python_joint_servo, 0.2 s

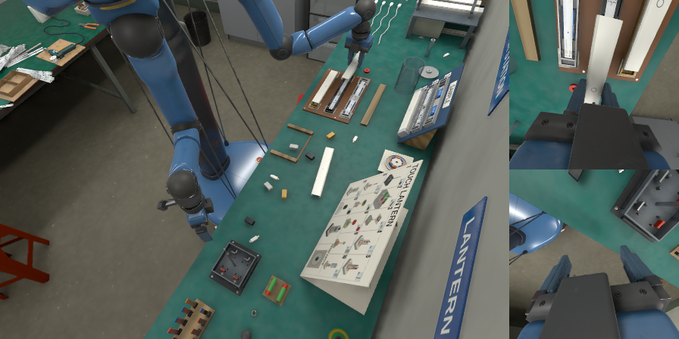R joints 48 -11 127 0 -113 -90, 268 -424 68, 3 -4 -100, 67 -74 5, 94. L joints 35 14 100 -1 -113 -127, 428 465 72, 0 1 -100, -100 3 0, 32. Torso joints 599. Base. Camera 670 -611 908, -36 42 -83, 86 49 -12
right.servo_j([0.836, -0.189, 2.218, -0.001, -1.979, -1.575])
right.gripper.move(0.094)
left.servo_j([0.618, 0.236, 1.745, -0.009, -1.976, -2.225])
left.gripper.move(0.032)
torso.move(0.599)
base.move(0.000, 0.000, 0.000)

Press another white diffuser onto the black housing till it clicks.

right.servo_j([0.837, -0.189, 2.217, 0.000, -1.979, -1.576])
left.servo_j([0.500, 0.137, 1.873, -0.004, -1.994, -2.088])
left.gripper.move(0.022)
